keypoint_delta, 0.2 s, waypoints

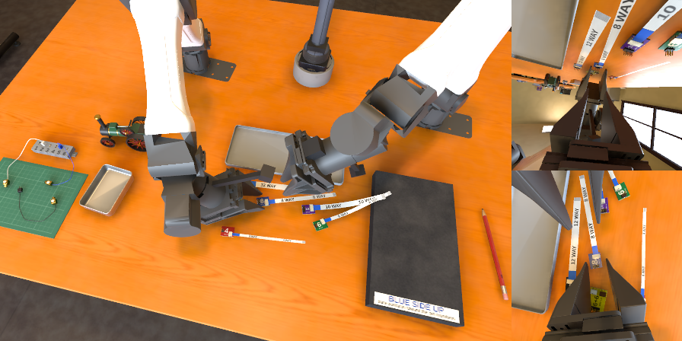R 1 606 267, 52 85 5, 12 -1 -99, 31. L 57 554 274, -81 58 -10, 12 0 -99, 27. Camera 620, -1 87 49, 100 1 0

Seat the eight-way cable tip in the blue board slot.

R499494502499498507499501507 L531485490501500494500500506
